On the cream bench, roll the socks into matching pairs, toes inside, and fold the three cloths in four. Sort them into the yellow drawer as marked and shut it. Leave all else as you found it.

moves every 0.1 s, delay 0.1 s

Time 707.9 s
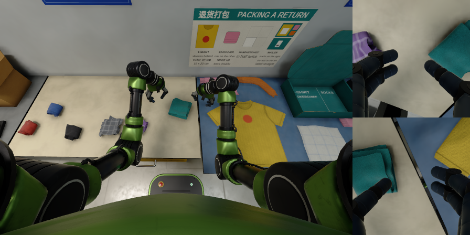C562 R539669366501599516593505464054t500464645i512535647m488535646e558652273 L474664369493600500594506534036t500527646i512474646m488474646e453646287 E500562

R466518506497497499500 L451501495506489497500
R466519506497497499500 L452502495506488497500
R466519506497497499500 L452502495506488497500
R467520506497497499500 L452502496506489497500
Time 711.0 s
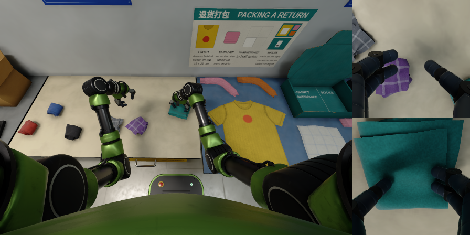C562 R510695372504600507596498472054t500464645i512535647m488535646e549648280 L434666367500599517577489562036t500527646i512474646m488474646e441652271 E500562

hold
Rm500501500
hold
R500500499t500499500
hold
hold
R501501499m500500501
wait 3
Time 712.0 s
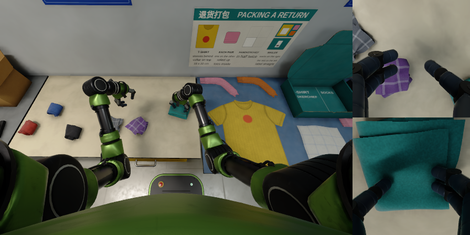C562 R510696372504600507596498472055t500463645i512535647m488535647e549649280 L434666367500599517577489562036t500527646i512474646m488474646e441652271 E500562

R500500498
R500500495499499500500
R501500491m500501500
R501500486500498500500
R501501481500498500500
R501501478500497500500m500501499
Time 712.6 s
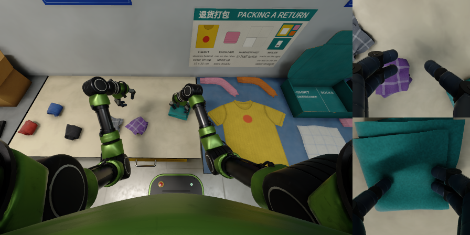C562 R510696369504600506596498474055t500463645i512535647m488535647e549649278 L434666367500599517577489562036t500527646i512474646m488474646e441652271 E500562

R501501477
R501501477500497500500
R501502477
R501501477499497500500
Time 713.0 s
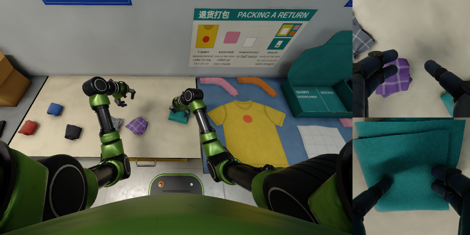C562 R510696362504600507597498476055t500463645i512535647m488535646e550651272 L434666367500599517577489562036t500527646i512474646m488474646e441652271 E500562

R501501477499497500500
R502502477499497500500
R502502477500497500500m500501501
R501501477i500501499
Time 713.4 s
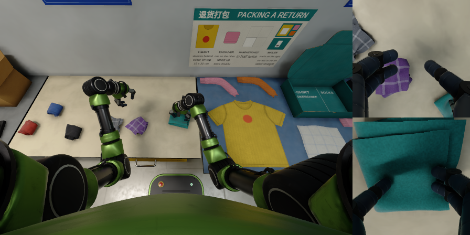C562 R510696354503600506598498480055t500463645i512535647m488535646e552653266 L434666367500599517577489562036t500527646i512474646m488474646e441652271 E500562

R501501477500497500500
R501502476499497500500
R501502476499497500500i500501500
R501502476499497500500
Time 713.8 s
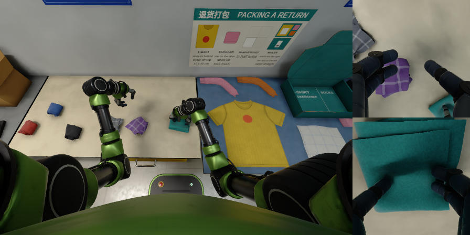C562 R510697347503600507599498483055t500463645i512536646m488535647e554654259 L434666367500599517577489562036t500527646i512474646m488474646e441652272 E500562

R501502476500496500500i500501501
R501501477500496500500
R501502477500496500500
R501502477499497500500i500500501
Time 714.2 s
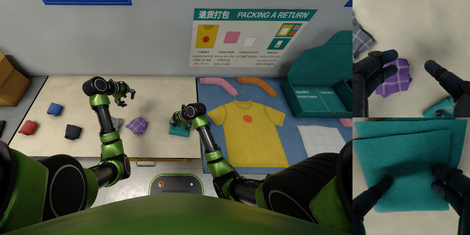C562 R510697339503600507599498487055t500463645i512536646m488535647e556655253 L434666367500599517577489562036t500527646i512474646m488474646e441652272 E500562

R501502476499497501500m500502501
R501502476499496501500
R501502476500496500500
R501502476500496500500
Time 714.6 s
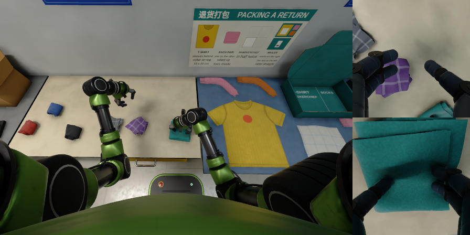C562 R510697331502600506600499491055t500463645i512536647m488536647e558655247 L434666367500599517577489562036t500527646i512474646m488474646e441652272 E500562

R502502477500497500500m500501500
R502502480499497500500t500499501
R501502485
R501502490
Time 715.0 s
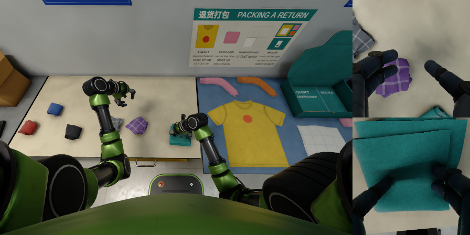C562 R511697324502600507600498496055t500463645i512536647m488535647e561655241 L434666367500599517577489562036t500527646i512474646m488474646e441652272 E500562

Ri500500499
Rm500502500
hold
R500502499
Rt500499500
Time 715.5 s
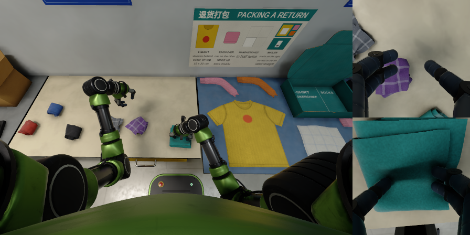C562 R511697322502600506600498497055t500464646i512536646m488536646e561655240 L434666367500599517577489562036t500527646i512474646m488474646e441652272 E500562

hold
R501497499e500495500 L500494499e500495501
R501489499t500499499e500487500 L500486499e500486501
R501479499i500500501e500479500 L500477499e500478501
R500473499e500475500 L501472499e500474502
R500472499m500499500e500474501 L501472499e500474501
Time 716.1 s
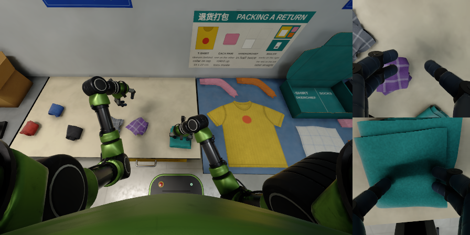C562 R511697321502600506600498497056t500463645i512536646m488537647e561655239 L434666367500599517577489562036t500527646i512474646m488474646e441652272 E500562

R500477500t500501500e500475500 L501477499e500475500
R500486500e500483500 L500486499e500483499
hold
hold
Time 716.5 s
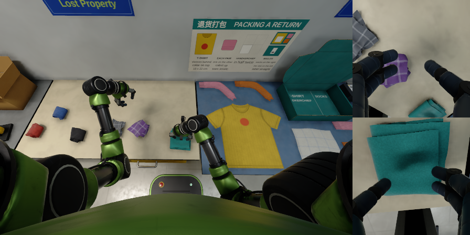C562 R511697322502600506600498497056t500463645i512536647m488536647e561655240 L434666367500598517577489562036t500527646i512474646m488474646e441652272 E500562

hold
B499502500
B494508500
B487518500
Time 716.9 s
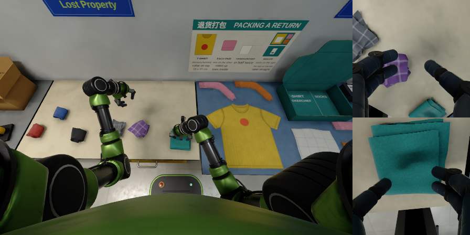C562 R510698321502600506600498497055t500464645i512536647m488536647e561655239 L434666367500599517577489562036t500527646i512474646m488474646e441652271 E500562

B479529500
B472538500
R496498497 B467545500
B465550500
